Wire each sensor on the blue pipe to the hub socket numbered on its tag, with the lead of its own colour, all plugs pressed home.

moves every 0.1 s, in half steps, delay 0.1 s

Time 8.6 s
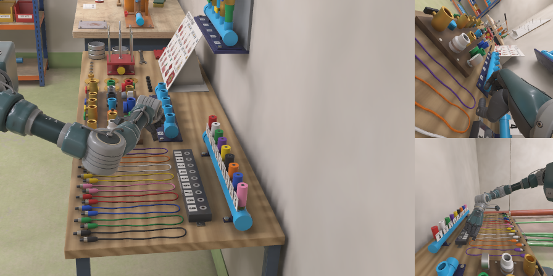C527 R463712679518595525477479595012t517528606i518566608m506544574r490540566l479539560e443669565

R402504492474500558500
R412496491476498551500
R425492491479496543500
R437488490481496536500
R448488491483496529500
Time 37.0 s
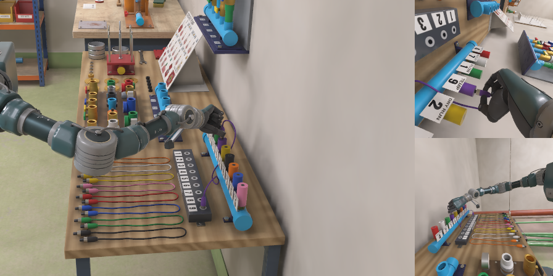C527 R525690646586549516483498599001t516536606i518558609m506545563r490543556l478542551e441660549

R495540493
R495538493
R497534491
R499532492
R502526493
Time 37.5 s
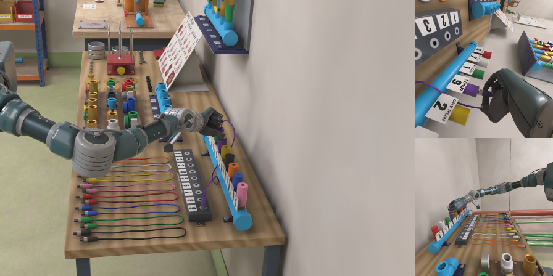C527 R525692645586548516483497598000t512538604i518560609m506545563r490543556l478542551e440661549

R500510500
R499492504
R499488504
hold
hold
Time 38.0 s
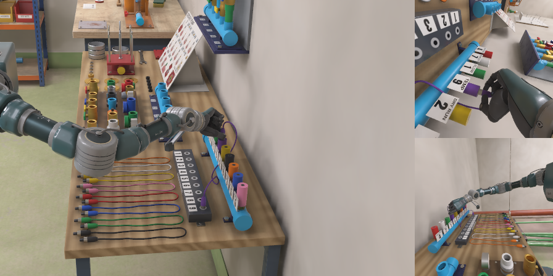C527 R525692646585550515483499599000t515537605i518560609m506545563r490543556l478542551e440661549

hold
Rt503514492i503482490
R495490504t499500500i500499500
Rt499499500i499501500
R496494501t499499499i499502499
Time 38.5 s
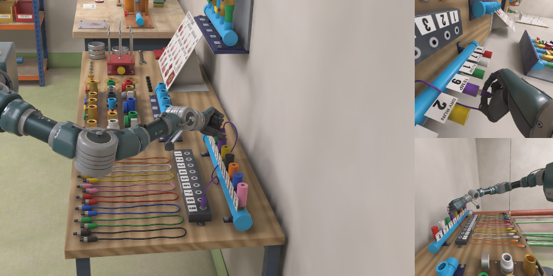C527 R525691646586550515483499599002t515536606i519560610m506545563r490543556l478542551e440661549

Rt500499499i500502499
Rt500498499i500503499
Rt501492501i499506499m500499504r500500503l500499503
Ri499504499m500499506r500499504
R494502502t502495501m500500506r500498507l501498506
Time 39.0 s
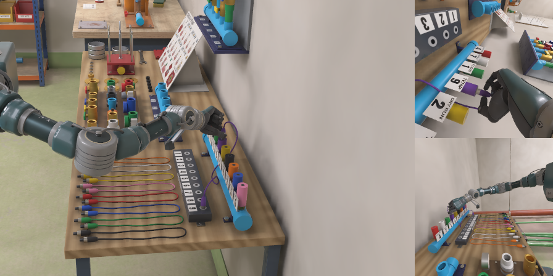C527 R525691646586549515483499599010t515530606i518566608m506544565r490542558l478541552e441660549

R494504502m500500506l500499503
Rt501500500i500499500m500500505r500500503l500500503
Rm500499504r500500502l500500502
Rr500500502
hold
R485492501m500500501r500500502l501500501
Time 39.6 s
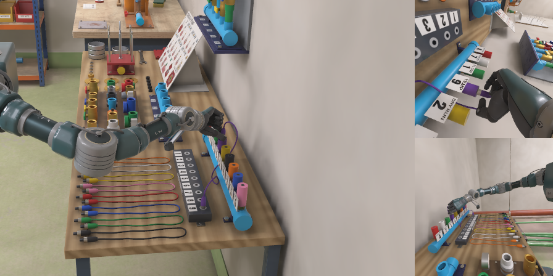C527 R525691646585550515483499599012t517528606i517566608m506543573r490541564l478540558e440661549

R465482497
R440470492499500509500
R421460487497500520500l500499501
R420464477495500527500
R427480462495500534500e482460455
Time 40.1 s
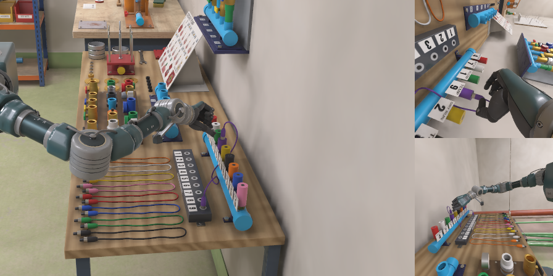C527 R514686644582555515483499599012t517528606i517566608m506543574r490541566l479539559e438659543

R440498445494500538500
R448510431492500539500
R450518424492500539500
R452520424494500538500
R454522423494500538500
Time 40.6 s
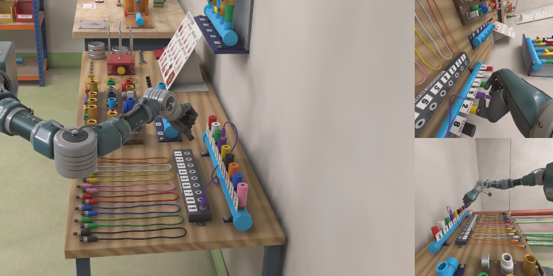C527 R499686630563577511483499599012t517528606i517566608m506543574r490541566l478539560e432652530

R454520423494498538500
R454520423494498538500
R456522422492500539500
R456522422492500539500
R454522423494500538500e474494475
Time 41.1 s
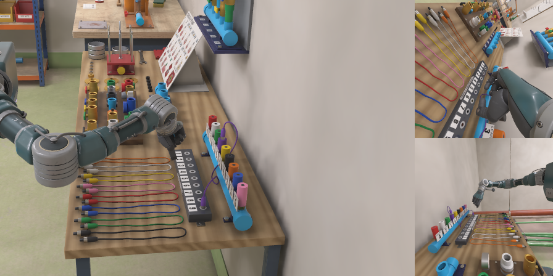C527 R486692609534594507483499599012t517528606i517566608m506543574r490541566l478539560e423651520

R452526424494500538500
R449530422494500536500
R446534424493500534500
R441538428492500532500
R439540430494500532500
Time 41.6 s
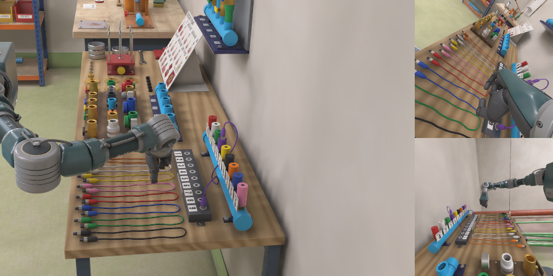C527 R471701585498600500483499599012t517528606i517566608m506543574r490541566l478539560e415651513

R437542431494500532500
R437544431494500530500
R438544433494500530500
R438542433494500530500
R440542432494500530500e479498488
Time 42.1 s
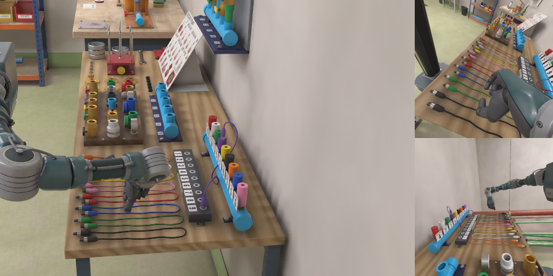C527 R455712566470595495483500599012t517528606i517566608m506543574r490541566l478539560e406653507

R445538441495500527500
R456530454497500520500
R470520470496500514500
hold
R496500499
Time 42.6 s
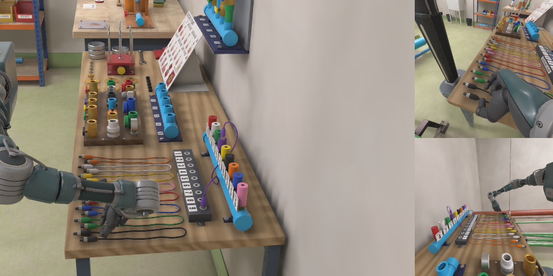C527 R442721551451587492484500599012t517528606i517566608m506543574r490541566l478539560e402653505

hold
hold
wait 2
R501496502
hold
hold
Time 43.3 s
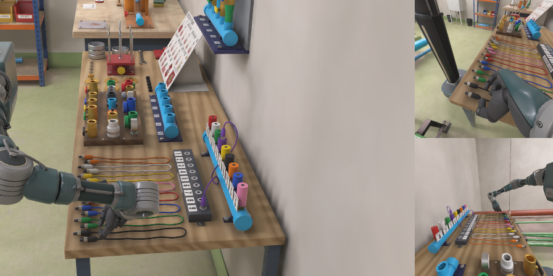C527 R442721551450586491483501599012t517528606i517566608m506543574r490541566l478539560e402653505

hold
R489512500
R482524498502500499500
R478532497
R477532500
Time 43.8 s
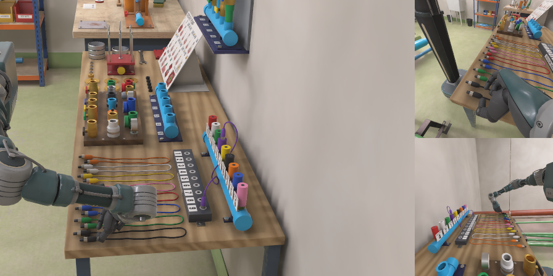C527 R440724550450586492483500599012t517528606i517566608m506543574r490541566l478539560e401654505

R477526500
R478518499
R485508499
R494502500499500498500
hold
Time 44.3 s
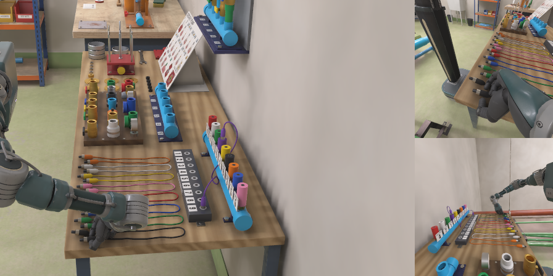C527 R435730550450586492483500599012t517528606i517566608m506543574r490541566l478539560e399654504

hold
hold
hold
hold
Rt501503500i501496499
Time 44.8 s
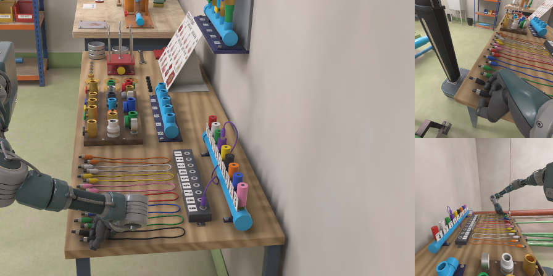C527 R435730550451587492483500599012t517528606i517566608m506543574r490541566l478539560e399654504

Rt501505500i501495500
Ri500495500
Rt500503500i500495500
Ri501495500
Rt500502500i501495500
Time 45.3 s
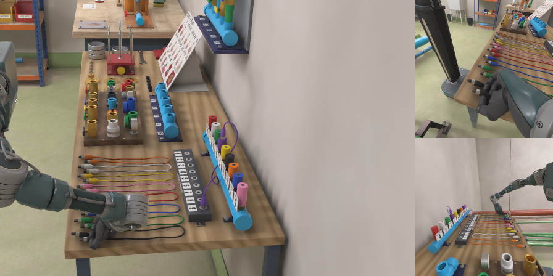C527 R435730550451587492483500599004t518533606i518560608m506543574r490541566l478539560e399654504

Rt500504498i501495497m500500499r500500499l500500499
Rt501514493i502486492m500500497r500500497l501501498
Rt503522486i505479485l501500497
Rt503523485i503478484m500500497r500500497l501501497
Rt503524485m500500497r500500497
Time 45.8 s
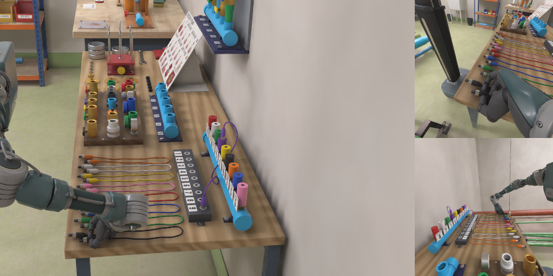C527 R435730550451587492483500599002t518534606i520558608m506543571r490541564l479539557e399654504

Ri505477483m500500497r500500497l501500498
Rt502519489i504480487m500500497r500500497l500500498
Rm500500497r500500497l500500498
Rt503521487i505478485m500500497l500500498
Rt503524484i505476482m500500497r500501497l500501498
